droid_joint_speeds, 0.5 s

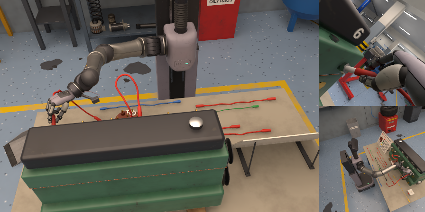R joints 122 60 74 61 -142 -64 65, 605 -554 325, 39 -44 -81, 40 -71 58, 0, tips 18 32 104, 19 55 107, 5 28 60, -8 28 80. Torso joints 582. Base. Camera 1333 -211 1102, -69 4 -72, 10 99 -4

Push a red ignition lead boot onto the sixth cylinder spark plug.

[0.09, 0.09, 0.00, 0.16, -0.01, -0.09, -0.03, 1.00, 0.000, 0.000, 0.000, 0.000, 0.000, 0.000, 0.000, 0.000, 0.000, 0.000, 0.000, 0.000, 0.000, 0.000, 0.000, 0.000]
